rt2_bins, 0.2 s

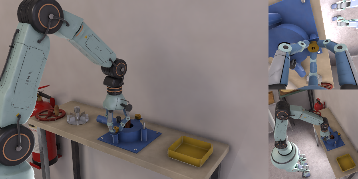R 404 -69 72, 0 0 -100, -70 72 0, 22, tips 0 -19 146, 17 10 146, -16 10 146. Base. Camera -453 -739 606, 78 53 -32, 56 -83 0

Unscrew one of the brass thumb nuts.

0 128 128 128 128 128 188 242 128 122 131 135 132 132 120 132 133 128 128 128
